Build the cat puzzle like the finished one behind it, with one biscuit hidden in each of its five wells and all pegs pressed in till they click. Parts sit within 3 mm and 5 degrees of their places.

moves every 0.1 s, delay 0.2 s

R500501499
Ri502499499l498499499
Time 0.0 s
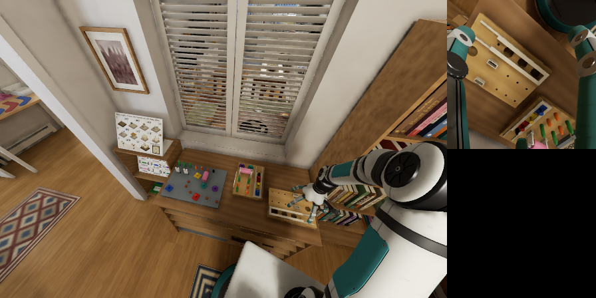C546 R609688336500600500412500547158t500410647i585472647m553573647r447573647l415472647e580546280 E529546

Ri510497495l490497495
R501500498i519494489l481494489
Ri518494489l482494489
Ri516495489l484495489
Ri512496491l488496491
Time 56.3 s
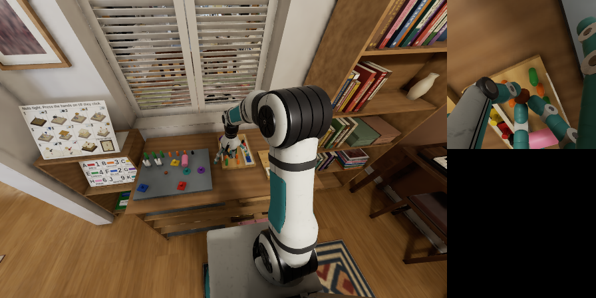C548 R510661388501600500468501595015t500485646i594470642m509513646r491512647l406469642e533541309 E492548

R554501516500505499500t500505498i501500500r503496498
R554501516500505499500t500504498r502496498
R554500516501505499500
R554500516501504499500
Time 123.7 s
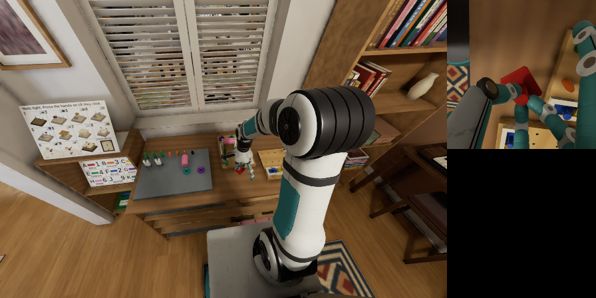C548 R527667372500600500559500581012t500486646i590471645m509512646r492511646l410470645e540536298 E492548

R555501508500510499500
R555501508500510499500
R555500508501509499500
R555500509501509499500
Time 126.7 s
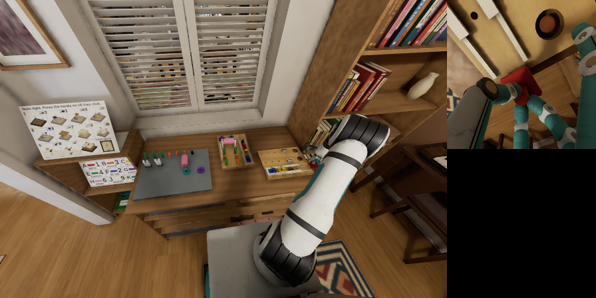C548 R643684393501600501597499524012t500486646i589472645m509512646r492511646l411471645e589568325 E492548

hold
R499503498501500499500
R499506498501499499500
R495505497
R489503497
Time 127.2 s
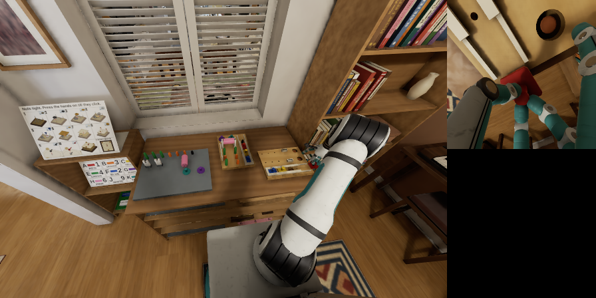C548 R643685392501600501597498524012t500486646i589472645m509512646r492511646l411471645e589568325 E492548

R485500497
R483500497
R481501497
R479503496
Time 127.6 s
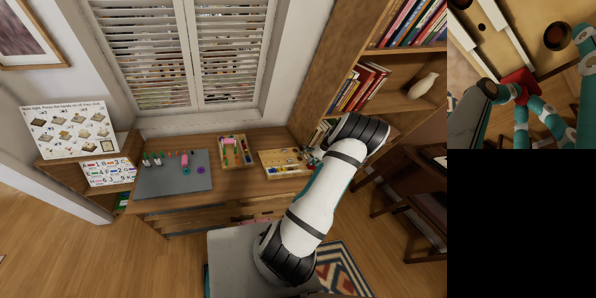C548 R639686391502600501597498524012t500486646i589472645m509512646r492511646l411471645e587566325 E492548

R478502496
R477501496
R479501496
R483501497
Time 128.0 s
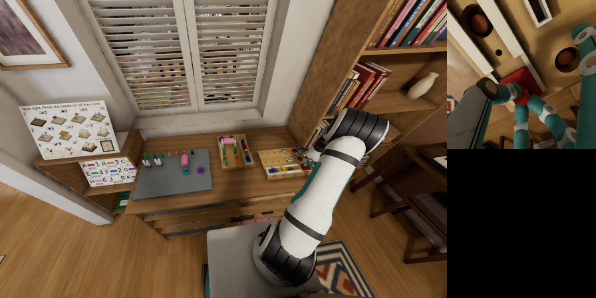C548 R630687390502600501597498525012t500486646i589472645m509512646r492511646l411471645e583563324 E492548

R490501498
hold
hold
hold
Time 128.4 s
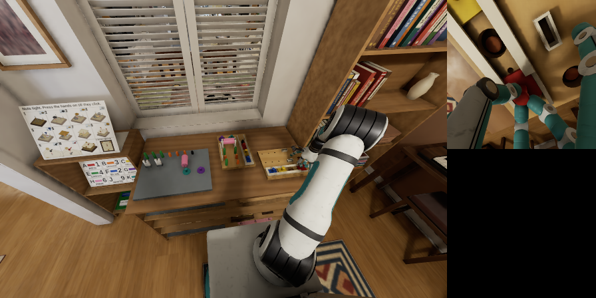C548 R624687389502600501597498525012t500486646i589472645m509512646r492511646l411471645e580560323 E492548

hold
hold
R500501499
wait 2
R492501498
R482501497
R470501495
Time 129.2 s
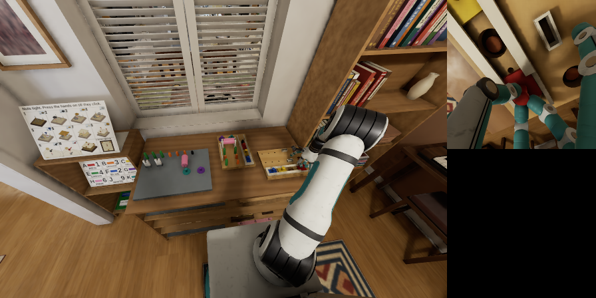C548 R624687389501600501597498524012t500486646i589472645m509512646r492511646l411471645e580560323 E492548

R463501494
R467501494t500518488m490484488r512486488
R477501496
R488501497
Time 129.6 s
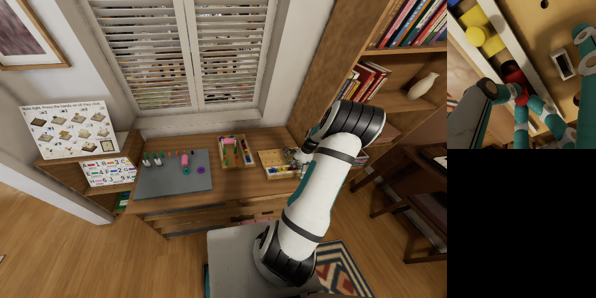C548 R611687387502600501597498525012t500486646i589472645m509512646r492511646l411471645e575556322 E492548

hold
hold
R500501499
Rt500514492m492488492r508489492
Rt500505498m497496498r503496498
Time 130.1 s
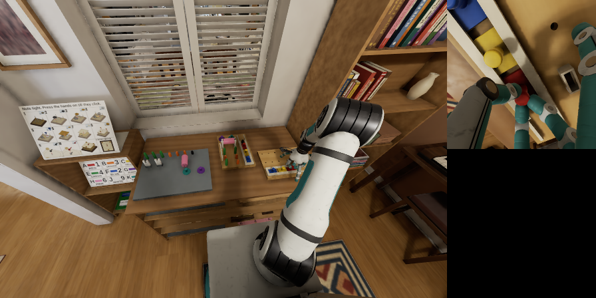C548 R607687387502600501597498525012t500486646i589472645m509511646r493512646l411471645e572554321 E492548

Rt500499500m501500500r500501500
hold
Rt500499499m500500499r500500499
Rm500500499r500500499
Rt500497500m501502500r498502500
Rt500496500m502503500r497503500
Rm502503500r498503500
Ri509497495m501502500r498502500l491497495
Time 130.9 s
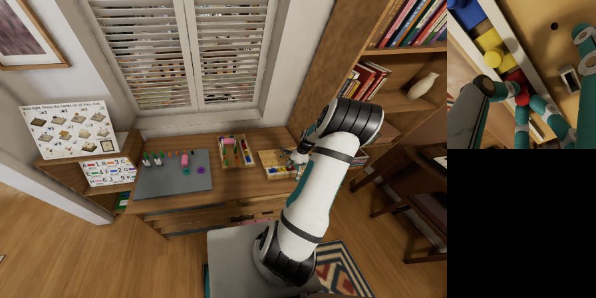C548 R607687386502600501597498525019t500482646i589472645m511514646r491514646l411471645e572554322 E492548

Ri516495491l484495491
Rt500499501i516495490l484495490
Ri514495490l486495490
Ri509497493l491497492
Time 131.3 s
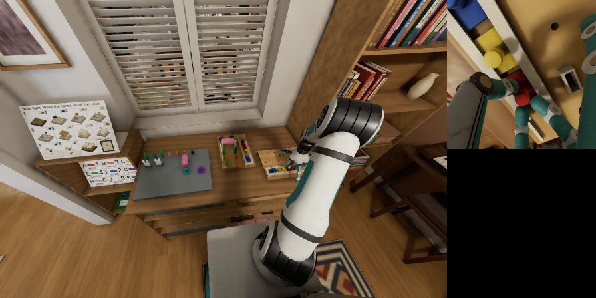C548 R607687386502600501597498525025t500480646i600468639m512516646r489516646l400468639e572554322 E492548

Ri506498495m500501500l494498495
R500499499l497499497
R500492499i501499499l498499498
R499483499
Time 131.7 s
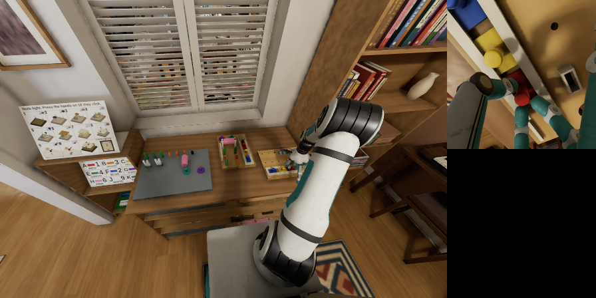C548 R607687387502600501597498525025t500479647i612464630m512517646r488516646l389464630e572554322 E492548

R495470500501499500500
R489461502500497500500i501500499
R476460504500494500500
R463466507500490500500
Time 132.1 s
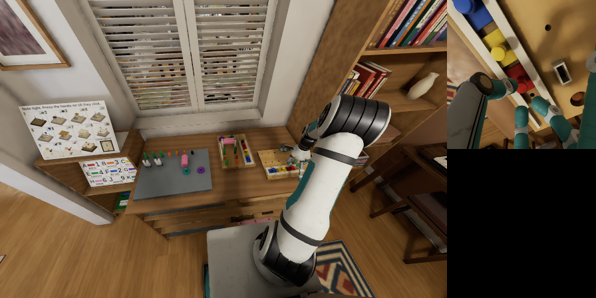C548 R606677387502600502597498526026t500479647i612463630m512517646r488516646l388463629e570550318 E492548

R454475509499488500500
R450483510499487500500i502499498
R447491510499486501500
R446496510500485501500
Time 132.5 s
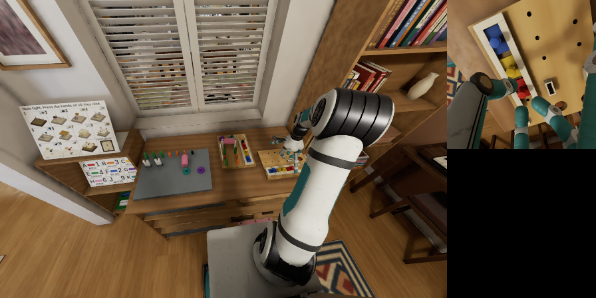C548 R589664390502600502592498540026t500479647i611464631m512517646r488516646l387463629e561544312 E492548

R446498511500485500500
R446500511500486500500
R446501511500486501500
R446501511500486501500
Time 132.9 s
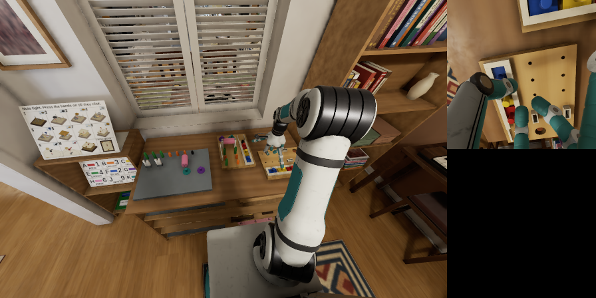C548 R569661394502600501582498557026t500479647i613463629m512517646r488516646l387463629e552542311 E492548

R446501511500486501500
R447501510500485501500
R447501511500485501500
R446501511500486500500
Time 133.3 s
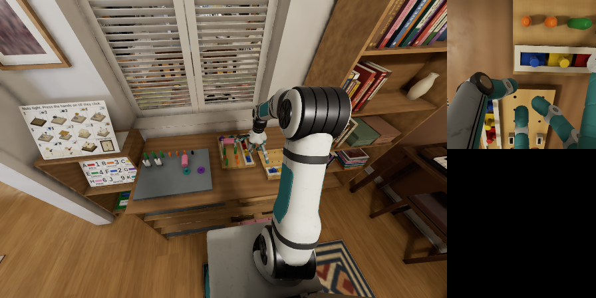C548 R545662399501600501569498573026t500479647i613463629m512517646r488516646l387463629e544543314 E492548

R446500511500486500500
R447501510500486501500
R447501510500486501500
R447501511500485501500
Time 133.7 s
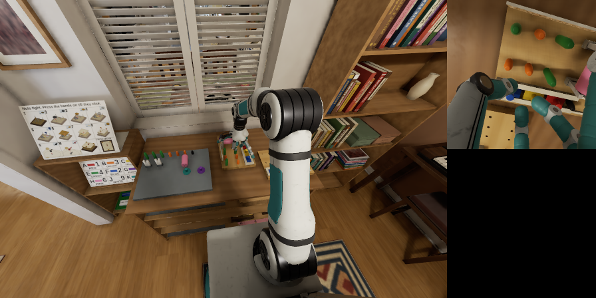C548 R519662404501600501549498587026t500479647i613463629m512517646r488516646l387463629e536546318 E492548

R447500511500485501500
R447500511500486501500
R447501511500486501500
R447501511500486501500
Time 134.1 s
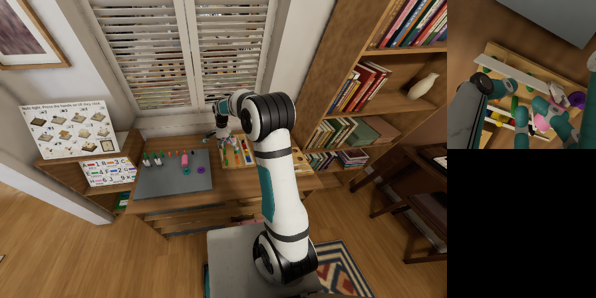C548 R495662409501600501529499596026t500479647i613463629m512517646r488516646l387463629e526552323 E492548

R447501511500486500500
R447502510500486500500
R448507510500485501500
R450513510500486501500
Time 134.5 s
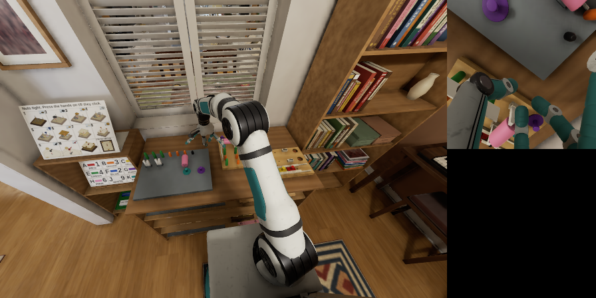C548 R472662414501600500508500600026t500479647i613463629m512517646r488516646l387463629e516561328 E492548

R456524509500488501500
R465532507500490501500
R480531504501494501500
R492524501
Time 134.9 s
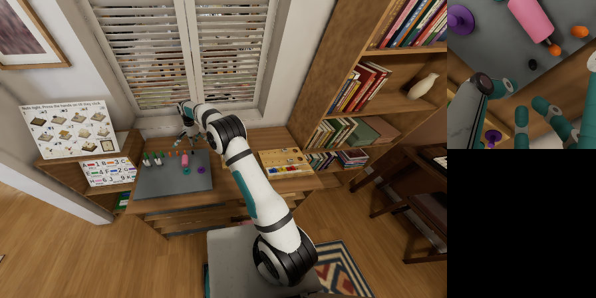C548 R451670418501600500488501599026t500479647i613463629m512517646r488516646l387463629e504576334 E492548

R499512500
R501504499
hold
hold
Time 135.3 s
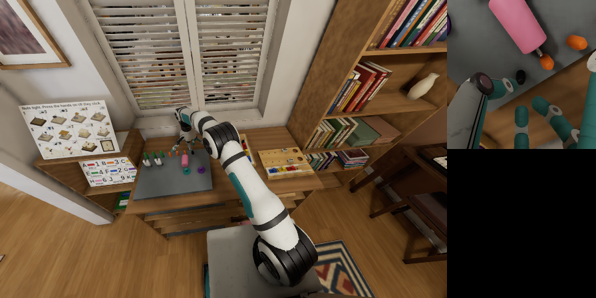C548 R447678418500600500485500599026t500479647i613463629m512517646r488516646l387463629e500584337 E492548

hold
hold
R502500500
R503500500
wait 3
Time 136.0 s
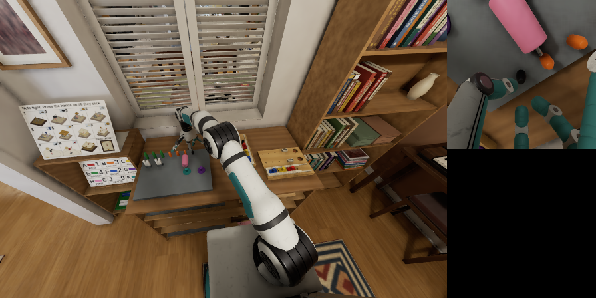C548 R447678419500600500485500599026t500479647i613463629m512517646r488516646l387463629e501584337 E492548

R501506498
R501513498
R501522499
R500527499
R501523499
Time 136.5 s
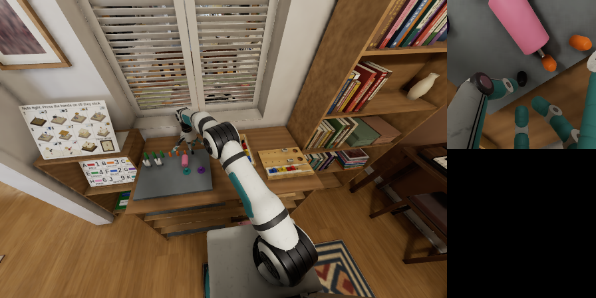C548 R448681418500600500485500599026t500479647i613463629m512517646r488516646l387463629e500585337 E492548

R501515499
R501506499
R501502499
hold
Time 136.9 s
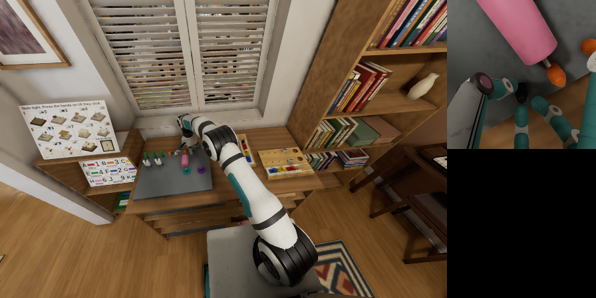C548 R448690418500600500485500599026t500479647i613463629m512517646r488516646l387463629e499590339 E492548

hold
Rt500504500m498498501r501498501
Rt500505500m498497501r502497501
Rt500506500m497496500r502496500
Rt500506500m496495500r503495500
Rt500505500m496495500r503495500
